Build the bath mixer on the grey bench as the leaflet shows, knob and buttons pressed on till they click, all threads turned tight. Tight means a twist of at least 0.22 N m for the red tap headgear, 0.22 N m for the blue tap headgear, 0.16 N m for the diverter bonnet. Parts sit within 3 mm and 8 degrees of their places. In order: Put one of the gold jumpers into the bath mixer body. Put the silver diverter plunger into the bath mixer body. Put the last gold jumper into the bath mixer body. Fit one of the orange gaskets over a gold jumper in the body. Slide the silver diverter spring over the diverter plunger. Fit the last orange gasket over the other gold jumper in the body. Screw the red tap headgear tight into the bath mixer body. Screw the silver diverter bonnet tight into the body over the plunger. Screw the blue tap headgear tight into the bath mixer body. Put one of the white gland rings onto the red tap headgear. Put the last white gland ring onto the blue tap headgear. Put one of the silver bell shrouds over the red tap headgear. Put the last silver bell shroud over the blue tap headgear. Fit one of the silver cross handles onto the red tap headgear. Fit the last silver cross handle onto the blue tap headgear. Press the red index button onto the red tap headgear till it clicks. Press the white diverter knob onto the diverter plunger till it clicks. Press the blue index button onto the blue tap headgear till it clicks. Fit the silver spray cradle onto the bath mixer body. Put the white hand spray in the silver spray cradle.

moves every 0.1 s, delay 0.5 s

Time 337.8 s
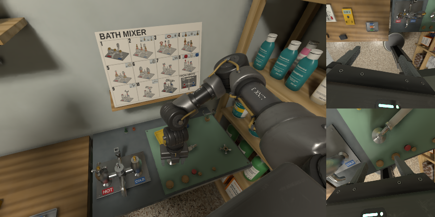C543 R514664334500600500600500508076e560562357 L398559274500600500600500508110e375483215 E473543

R550505521500505500500e551502478
R550505521500505500500e545502477
R550505521500505500500e540500477
R549506520500505500500e533498479
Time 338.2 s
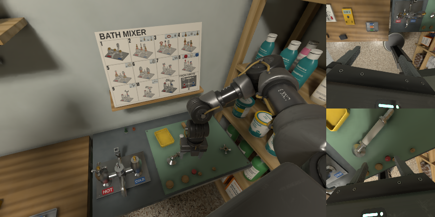C543 R536667343500600500600500501076e584561352 L398559274500600500600500508110e375483215 E473543

R549506521500505500500
R548505521501505500500
R547505519501505499500
R537507515500504499500
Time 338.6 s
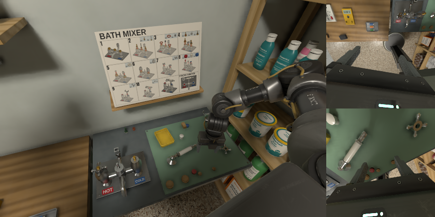C543 R560669354500600500600500493076e605561343 L398558274500600500600500508110e375483215 E473543

R524511510
R511510505
R503505502
hold
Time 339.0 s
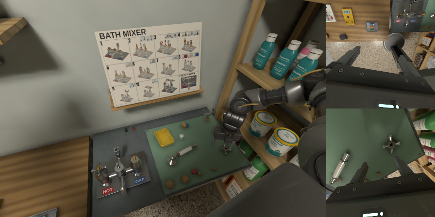C543 R578671362500600500599500487076e615560335 L398558274500600500600500508110e375483215 E473543

hold
hold
hold
hold
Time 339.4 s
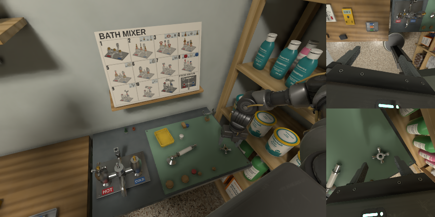C544 R585675365500600500599500485076e616562334 L398558274500600500600500508110e375483215 E473543

hold
R500510501
R500520501
R500523500
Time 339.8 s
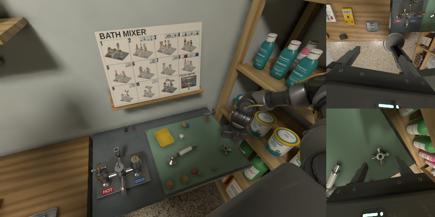C543 R585675365500600500599500485076e616562334 L398558274500600500600500508110e375483215 E473543

R500521500
R500518500
R500514500
R500507500
R500502500
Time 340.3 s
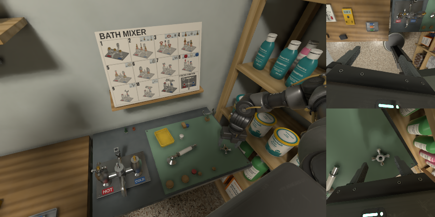C543 R585680365500600500599500485076e613565336 L398558274500600500600500508110e375483215 E473543

hold
R500500500500500500475
R500500500
hold
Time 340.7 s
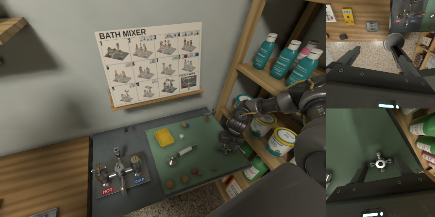C543 R585688365500600500599500485076e611569337 L398558274500600500600500508110e375483215 E473543

hold
hold
hold
hold
hold
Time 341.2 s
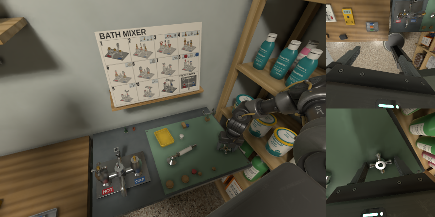C543 R585688365500600500599500485062e611569337 L398558274500600500600500508110e375483215 E473543

R498487499
R493474498500499500500
R478471494500497500500
R463474490500496500500
R454479488500495500500
R451484487500494500500
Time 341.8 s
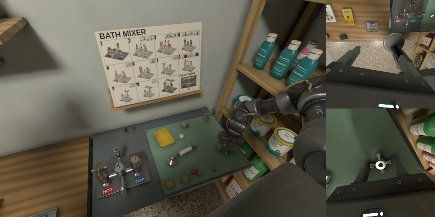C544 R585686364500600500599500485061e611568337 L398558274500600500600500508110e375483215 E473543

R450486487500494500500
R451486487500494500500
R450485487499495500500
R451485486499495500500
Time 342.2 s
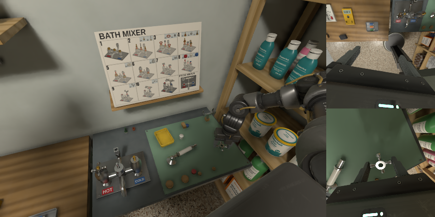C543 R571675361500600500600500491061e610564339 L398558274500600500600500508110e375483215 E473543

R450485486500494500500e460497519
R450486486500494500500e458496518
R449485487500494500500e454494517
R450486486500494500500e453496514
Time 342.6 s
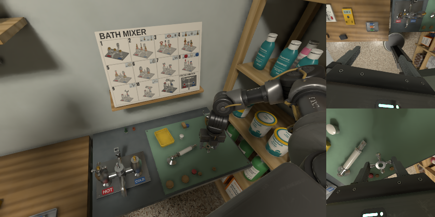C543 R550669355500600500600500499061e599564346 L398558274500600500600500508110e375483215 E473543

R450485486500495500500e452494512
R451485486499495500500e452494509
R451485487499494500500e451493506
R450485487500494500500e449492503
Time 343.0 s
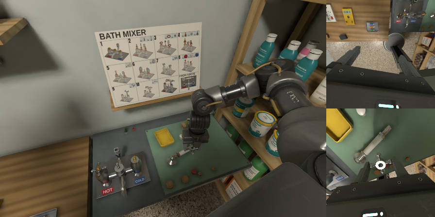C543 R528663349500600500600500508061e580562353 L398559274500600500600500508110e375483215 E473543

R450486486500494500500e448492500
R451486486500495501500
R450485486500495501500e448486494
R452485487500494500500e448479491
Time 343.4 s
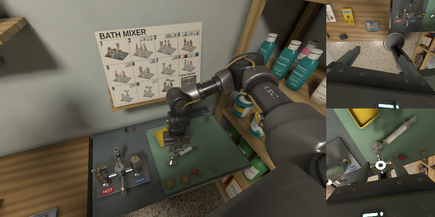C543 R507656343500600500599500516061e559560357 L398558274500600500600500508110e375483215 E473543

R454486488500494500500e453482490
R461490489500495500500
R472497492500497501500
R484504496
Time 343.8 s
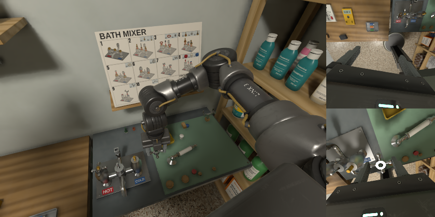C544 R483650336500600500597500525061e537556356 L398559274500600500600500508110e375483215 E473543

R494506499
hold
R501500500
hold
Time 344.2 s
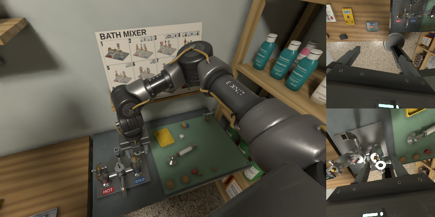C543 R469646333500600500595500531061e521551352 L398559274500600500600500508110e376483215 E473543

hold
hold
hold
hold
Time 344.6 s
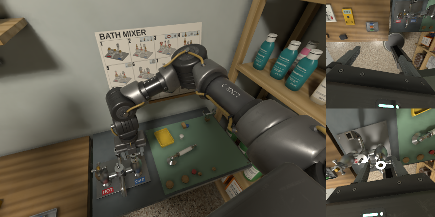C544 R467648332499600500595501531061e518552351 L398559274500600500600500508110e375483215 E473543

hold
hold
hold
R500501500501499499500
R500503500
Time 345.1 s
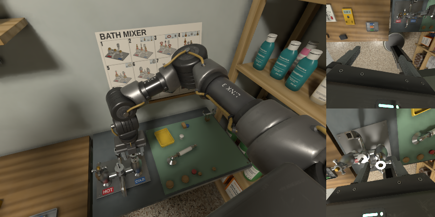C543 R467648332499600500595501531061e519552351 L398559274500600500600500508110e375483215 E473543

R500505500
R500505500
R500505500
R500505500
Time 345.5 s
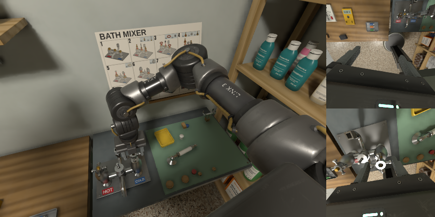C543 R467648332500600500595500532061e518552351 L398559274500600500600500508110e375483215 E473543

R500506500
R500506500
R500505500
R500505500
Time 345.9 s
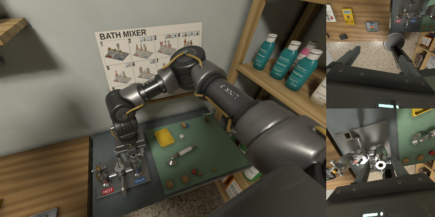C543 R467650332500600500595500532061e518554350 L398559274500600500600500508110e375483215 E473543

R500505500
R500505500
R500505500
R500505500
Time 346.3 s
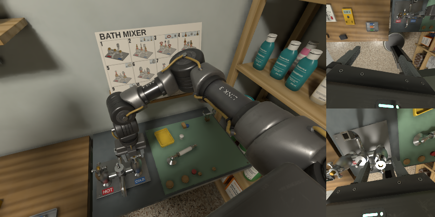C543 R467653332500600500595500532061e517556350 L398559274500600500600500508110e375483215 E473543

R500504500
hold
hold
hold
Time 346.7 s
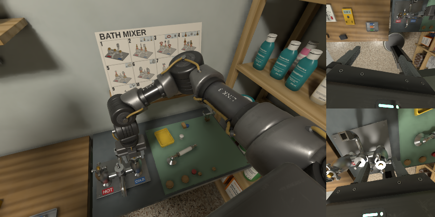C543 R467655332500600500595500532061e517558350 L398559274500600500600500508110e375483215 E473543

R500500500
hold
hold
hold
R500500500500500500515
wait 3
